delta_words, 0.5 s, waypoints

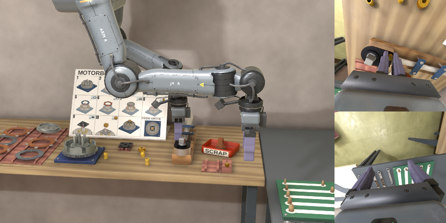R 236 558 1451, 0 100 0, 11 0 99, 94. L 43 687 1932, 0 100 0, 0 0 100, 14. Base. Camera 775, 0 29 96, 100 0 0

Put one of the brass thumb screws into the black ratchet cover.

R up 1 near 1 L right 1 down 1 cw 63 close 14 B500500500
